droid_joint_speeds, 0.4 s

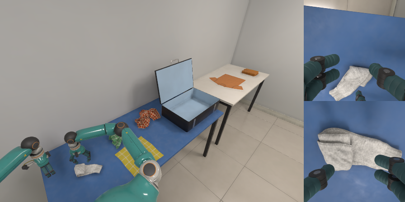R joints 124 37 -79 79 -81 90 0, 546 5 114, 0 -1 -100, -37 -93 0, 55, tips 0 -37 146, 12 36 147, -12 36 147. L joints 136 67 -89 94 -68 91 58, 532 172 204, 1 -1 -100, 100 6 1, 40, tips 0 29 146, 12 -28 146, -12 -28 146. Torso joints 367. Base. Camera -232 22 1011, 63 -53 -56, -65 -76 -1

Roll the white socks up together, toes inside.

[0.03, -0.41, -0.10, -0.48, -0.03, 0.13, -0.24, 0.64, 0.000, 0.014, 0.000, 0.000, -0.012, 0.000, 0.000, -0.012, 0.000, 0.02, 0.35, 0.01, 0.41, 0.02, 0.00, 0.28, 0.68, 0.000, 0.000, 0.000, 0.000, 0.000, 0.000, 0.000, 0.000, 0.000, 0.000, 0.000, 0.000, 0.000]
